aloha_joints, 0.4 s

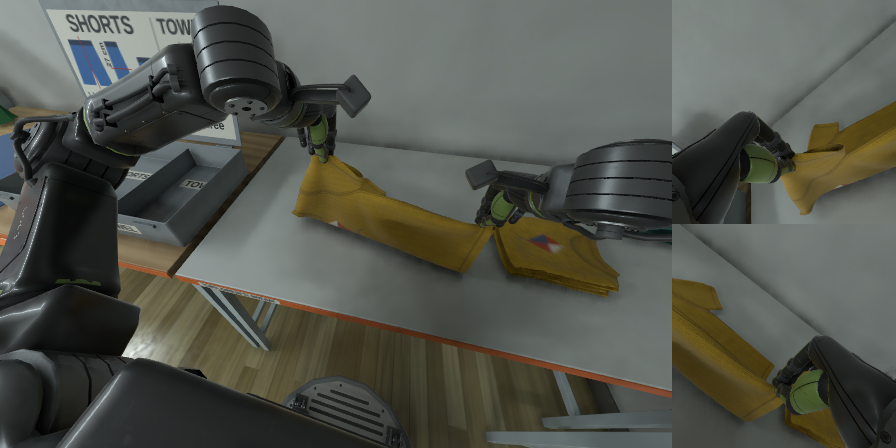R joints 139 46 -125 131 -111 66 -90, 449 -164 162, 15 -1 -99, 99 -2 15, 0, tips 15 42 122, 21 48 125, 6 48 126, -12 47 122, -27 49 110. L joints 99 47 -65 126 64 -96 68, 457 141 246, 26 -2 -97, -96 8 -26, 0, tips 15 -39 126, 22 -52 126, 6 -49 127, -12 -47 122, -27 -49 110. Torso joints 292. Base. Camera 101 21 460, 65 18 -73, 27 -96 0
[1.732, 0.813, -1.127, 2.206, 1.111, -1.681, 1.191, 0.00, 0.015, -0.039, 0.126, 0.022, -0.052, 0.126, 0.006, -0.049, 0.127, -0.012, -0.047, 0.122, -0.027, -0.049, 0.110, 2.419, 0.807, -2.174, 2.285, -1.940, 1.146, -1.576, 0.00, 0.015, 0.042, 0.122, 0.021, 0.048, 0.125, 0.006, 0.048, 0.126, -0.012, 0.047, 0.122, -0.027, 0.049, 0.110, 0.292, 0.000, 0.000, 0.000]

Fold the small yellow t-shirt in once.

[1.731, 0.812, -1.128, 2.204, 1.110, -1.681, 1.190, 0.00, 0.020, -0.078, 0.106, 0.019, -0.031, 0.117, 0.005, -0.038, 0.120, -0.012, -0.048, 0.122, -0.027, -0.050, 0.110, 2.418, 0.807, -2.175, 2.283, -1.940, 1.145, -1.577, 0.00, 0.020, 0.066, 0.109, 0.019, 0.029, 0.116, 0.005, 0.038, 0.120, -0.012, 0.048, 0.122, -0.028, 0.050, 0.110, 0.292, -0.001, 0.000, 0.000]
